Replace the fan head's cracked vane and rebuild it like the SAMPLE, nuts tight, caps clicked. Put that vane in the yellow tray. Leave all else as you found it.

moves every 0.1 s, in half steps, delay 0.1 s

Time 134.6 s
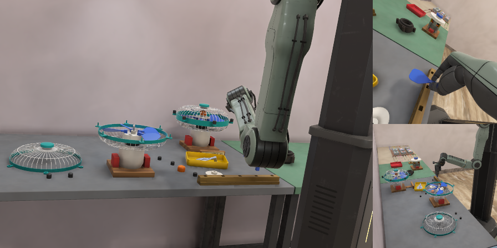C511 R574595599499600506596499527000t519544649i522569650m508553579r486550571e556558500

Rm500501498r500501497
hold
R500496500500498500500
R493484499500492500500
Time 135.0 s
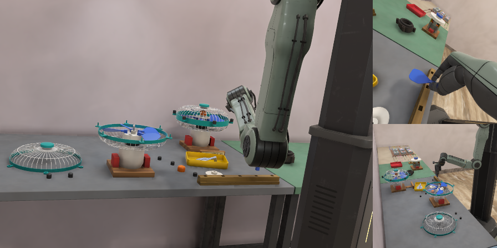C511 R574595599499600506596499527000t519544649i522569650m508554576r486551567e556558500

R484468499501484502500
R467458496501474502500
R453454494500468500500
R446456495500464500500
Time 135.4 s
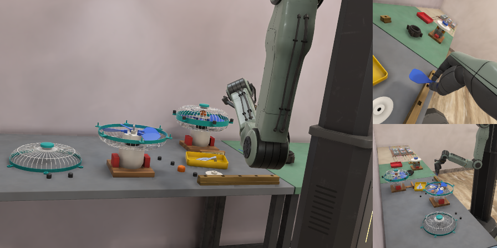C511 R569587599498600506591499542000t519544649i522569650m508554576r486551567e556558498

R445462496498464501500
R444466494498464501500
R444470494500464500500
R444474494501464502500
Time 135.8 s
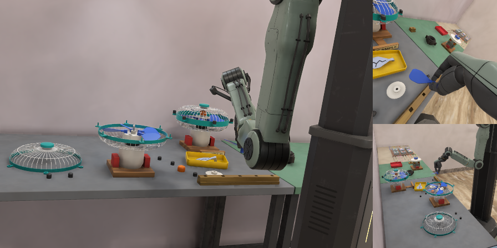C511 R558579598497600505578499562000t519544649i522569650m508554576r486551567e556559496

R445476496501464502500
R445478496501464502500
R445480496499464503500
R445480496498464501500
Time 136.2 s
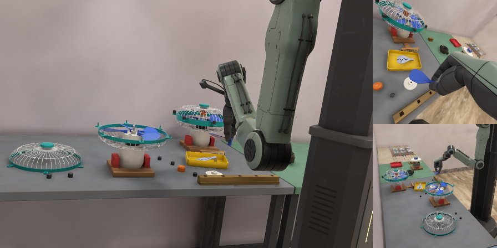C511 R544573596495600504555499584000t519544649i522569650m508554576r486551567e556559494

R446482495500464500500
R446484495501464502500
R446484495499464503500
R445486496501464502500t502513496m500500499r500501500
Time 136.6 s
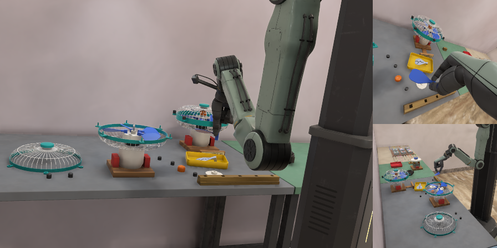C511 R533570595495600503533499594000t519544649i522569650m508554576r486551567e556559494

R445488497501464502500
R446488495498464501500
R446488495498464501500
R445490496501464502500
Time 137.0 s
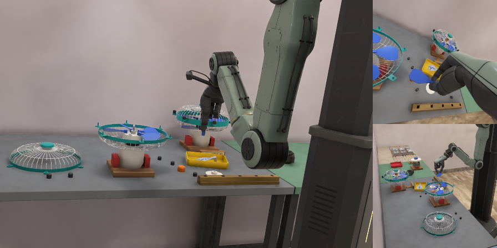C511 R520567594494600501502500600000t519544649i522569650m508554576r486552567e554558497

R445492496501464502500
R446494493499464503500
R444494494499464503500
R443494496500464500500
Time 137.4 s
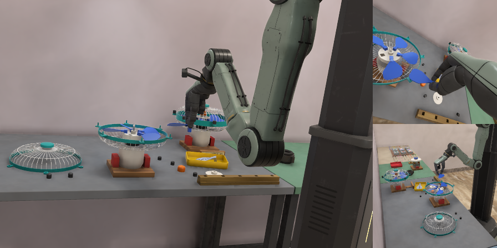C511 R507565592494600499474499597000t519544649i522569650m508554576r486552567e553558501

R443496496500464500500
R442498495499464503500
R442498495499464503500
R440498495501466502500
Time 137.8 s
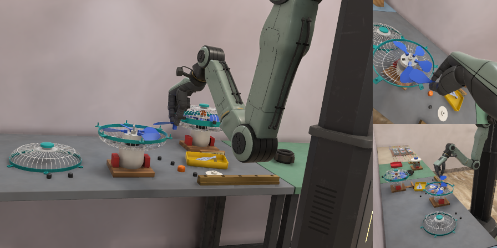C511 R494564591494600497448499586000t519544649i522569650m508554576r486552567e549557506

R439500494501466502500
R437502493500464500500
R437504493498464501500
R435508494499464503500
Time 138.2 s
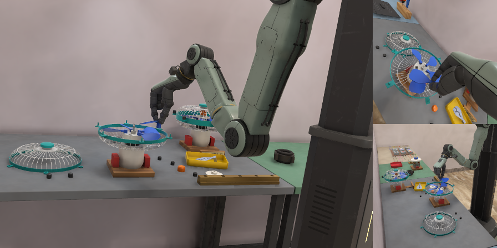C511 R480564590496600496427499568000t519544649i522569650m508554576r486552567e545556513

R433510494501464502500
R433514494500466500500
R436518495500468500500
R449518496499474503500
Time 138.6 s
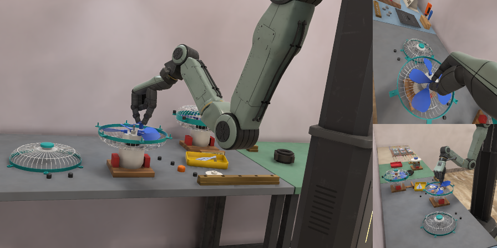C511 R465567588497600495411500546000t519544649i522569650m508554576r486552567e539553519

R470518497499484503500
R488512497501492502500
R497502499
hold
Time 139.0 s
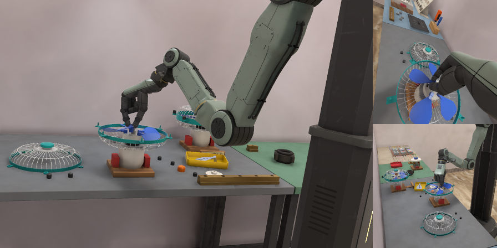C511 R459570588497600494407499536000t519544649i522569650m508554576r486552567e535552522

hold
hold
R499504498498498501500
R499508494498496501500
R500510496
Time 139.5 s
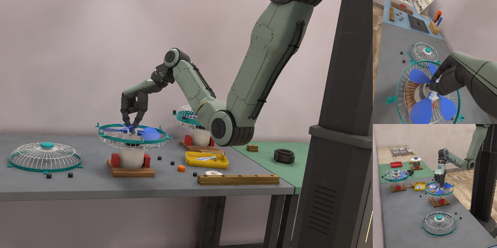C511 R459571588496600494406499535000t519544649i522569650m508554576r486552567e536552522

R499508498498498501500
R500506500
R500506500
R500506500
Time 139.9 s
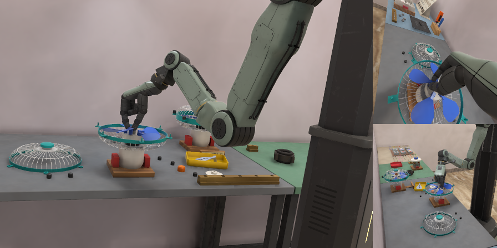C511 R459572587496600493406499534000t519544649i522569650m508554576r486552567e536552522

R500506500
hold
Rt503514496
hold
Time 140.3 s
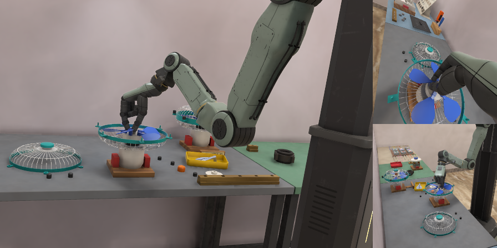C511 R459574587496600493406499534000t519544649i522569650m508554576r486552567e536552521

hold
hold
R499506498504500498500
R501512497505500497500
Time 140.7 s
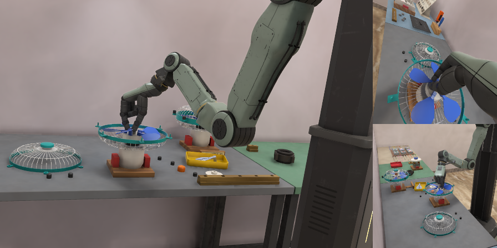C511 R459574587496600493406499534000t520545649i521570650m508554576r486552567e536552521

R501514497505500497500
R499512498504500500500
R500508500
hold
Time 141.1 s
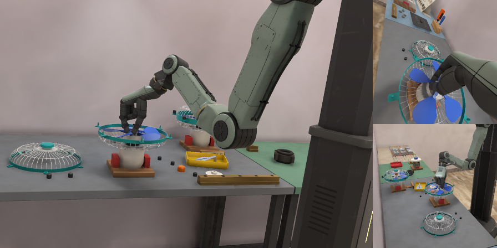C511 R459576587497600497406499534000t520545649i521570650m508554576r486552567e537553519

R500500500
hold
hold
R500500500502498499500t501510497i501490497
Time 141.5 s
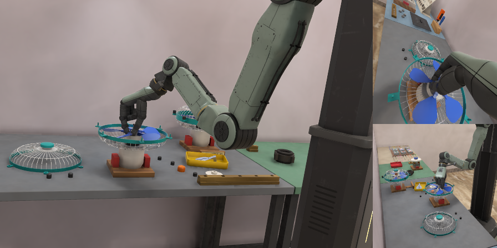C511 R459577587497600497406498534000t520545649i521570650m508554576r486552567e537553519

Rt500503499i500497499
R500500500500500500500t500499500i500501500
hold
R500498500t500499500i500501500
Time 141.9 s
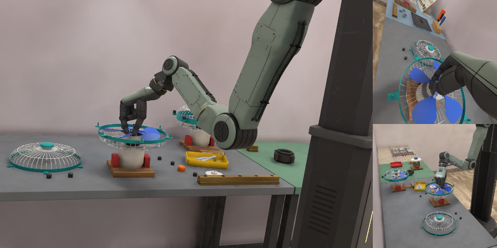C511 R459577587497600498406498533000t520544649i521570650m508554576r486552567e537553519

hold
Rt500497500i499503500
R500496500t500492500i499507500m500499503r500499503
R502480499t500491500i499508500m500499505r500499506
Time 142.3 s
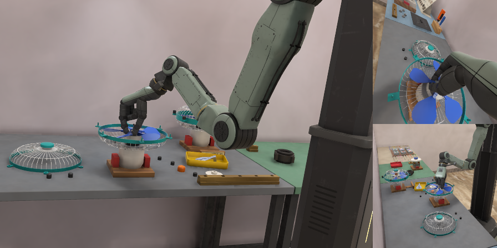C511 R459577587497600498406498533002t520542649i521572650m508554576r486552567e537553519

R511466499500502500500i500505500m500497507r500499506
R537458498500506500500t500497500i500501500m500499508r500499507
R563458497499508498500m500501505r500499506
R586472499501508497500m500501505r500498505
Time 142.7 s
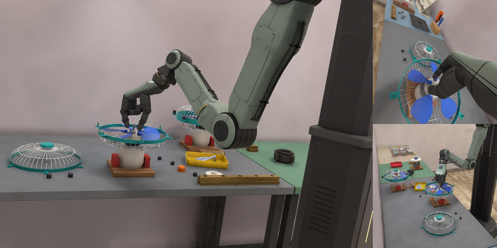C511 R463570587497600498406498535012t520534649i521580650m508551583r486550574e538553519

R599488503501510497500
R605504510501510497500m500500503r500499502
R604514514501510497500m499500502r500500501
R601524520498510496500
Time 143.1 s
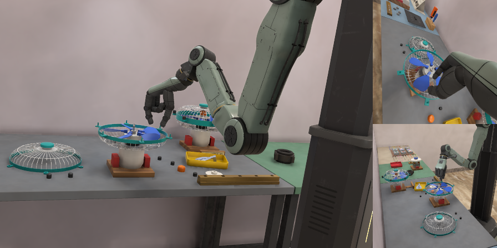C511 R483566587498600499409498542013t520533649i521579650m508552588r486548579e546556514

R598532524498510496500
R592536529501510497500
R583538529501508497500
R561530522501506497500
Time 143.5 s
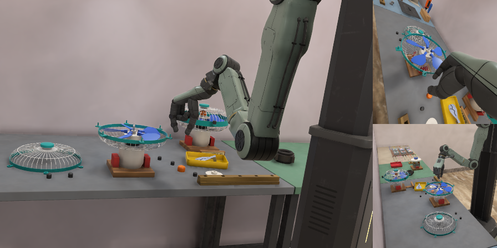C511 R505573593498600499413499549013t520533649i521579650m508552589r486548580e552557510

R538520515
R518512509
hold
R500500500
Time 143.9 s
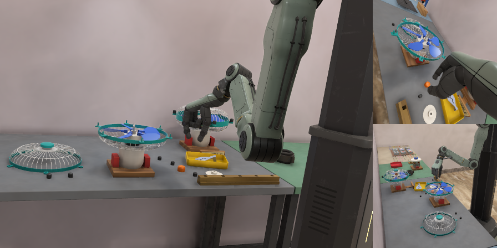C511 R515577596499600500414499551013t520533649i521579650m508552589r486548580e554557509

hold
hold
Rt500495501i499507501
Rt499482502i498522502
Rt500466501i499537500
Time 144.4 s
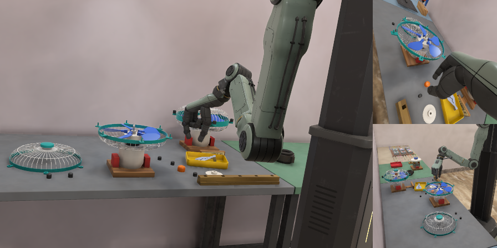C511 R515577596500600500414500551014t519533649i521580651m508552589r486548580e554557509

Rt500461498i500538497
Rt501470497
hold
Ri500503499
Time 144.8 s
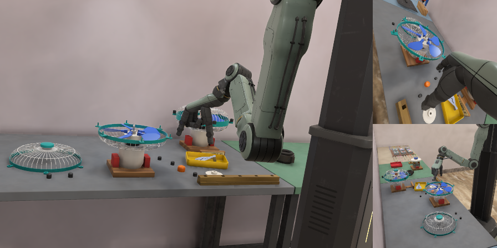C511 R515577596500600500414500551078t520490648i520623649m507552589r486548580e554557509

hold
hold
R502496499t500505501i500498501
R503494501t500509501i500495501
R506496504t500512501i500492501
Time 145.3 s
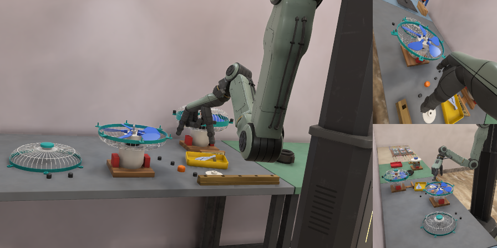C511 R515577596500600500414500551081t520488648i520624649m507552589r486548580e554557509

R510502506t500511500i500491501
R513508509t500511500i500490500
R516512510t499511500i499490500
R519516511t500510498i500489500
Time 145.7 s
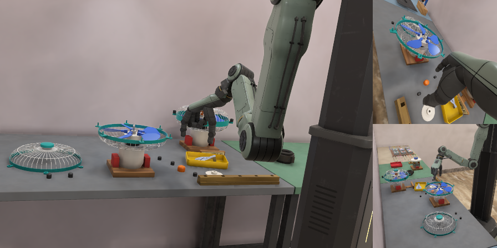C511 R517577598500600500414500551061t520503649i520613650m507552589r486548580e554557510

R520520515t500510491i500489495
R523524516t502511483i501489489
R526526517t502509482i502490484
R526530517i502491485
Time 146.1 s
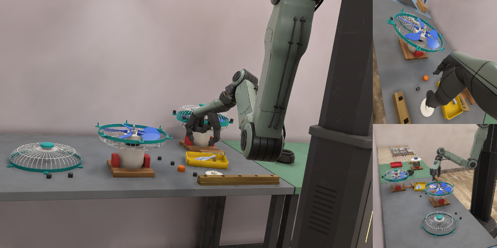C511 R522583601499600500414500551035t521519637i520595642m507552589r486548580e555557510

R526530517t501505495i502491491
R526530517t500506499i500496497
R526532517t500504500i500497500
R525532515i500499500
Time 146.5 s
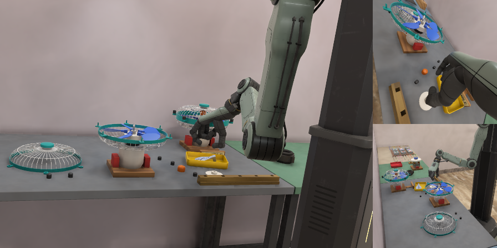C511 R528590605499600499414500551024t522526629i522586631m507552589r486548580e556557512

R523532516
R523532516i500499499
R523532516t500501500
R522532514
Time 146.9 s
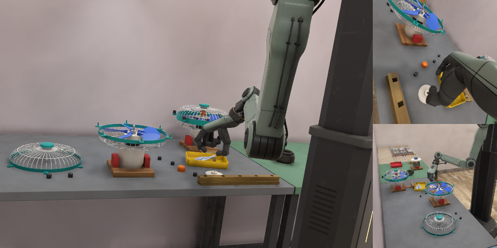C511 R533597608499600499414500551023t522527629i522585630m507552589r486548580e557556513

R519530513
R516528510
R514526506
R512522506
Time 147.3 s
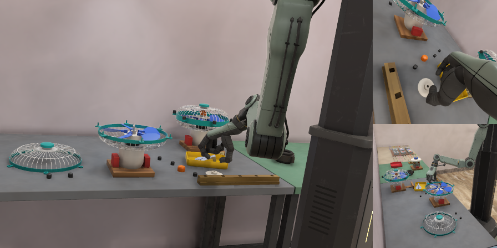C511 R537603611499600499414500551022t522528629i522585630m507552589r486548580e558556515

R507518505
R504512503
R503508501
hold
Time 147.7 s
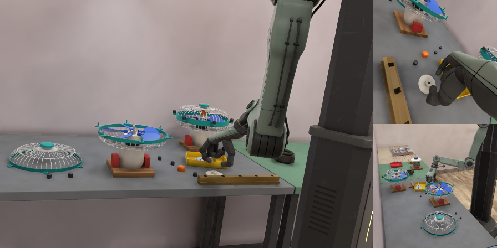C511 R539607612500600500414500551022t522528629i522585630m507552589r486548580e559556516

R500502500
hold
hold
R498514496
R496530495t500501500i500499501
